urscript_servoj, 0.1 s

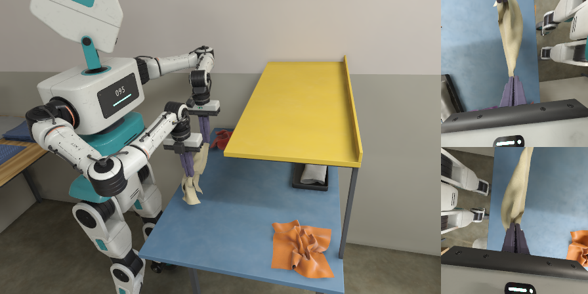R joints 75 21 -78 108 80 -95 -11, 384 -16 174, -1 10 -100, 99 10 0, 3. L joints 89 52 -88 126 90 -90 -10, 361 188 197, 0 -2 -100, -99 -11 0, 2. Torso joints 408. Base. Camera 887 -815 841, -36 77 -52, 92 37 -9
servoj([1.3147, 0.3637, -1.3600, 1.8805, 1.3953, -1.6578, -0.1985]) # right
rq_move(249) # right
servoj([1.5524, 0.9111, -1.5378, 2.1936, 1.5729, -1.5760, -0.1818]) # left
rq_move(251) # left
set_torso([0.408])
set_base([0.000, 0.000, 0.0000])

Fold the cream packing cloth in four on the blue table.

servoj([1.2499, 0.4481, -1.3266, 1.9197, 1.3845, -1.5603, -0.2562]) # right
rq_move(255) # right
servoj([1.5759, 0.9085, -1.5071, 2.1877, 1.6178, -1.5913, -0.1839]) # left
rq_move(246) # left
set_base([0.000, 0.000, 0.0004])
